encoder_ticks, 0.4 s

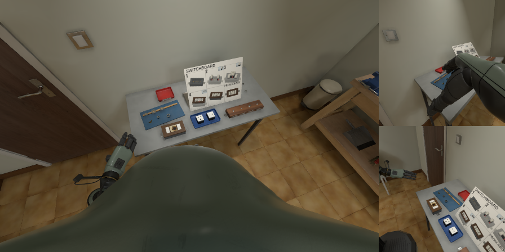R joints -83 -7 118 -72 -93 119, 365 345 213, 67 42 -62, 69 -65 31, 115, tips 19 -13 148, 27 125 149, 5 126 150, -16 126 145. Torso joints 713. Base. Camera 96 -2 875, 49 -2 -87, -3 -100 0
1109,1966,3387,1231,993,3400,115,19,-13,148,27,125,149,5,126,150,-16,126,145,713,0,0,2048

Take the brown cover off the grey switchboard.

1108,1966,3387,1231,993,3400,115,19,-13,148,27,125,149,5,126,150,-16,126,145,713,20,-2,1932
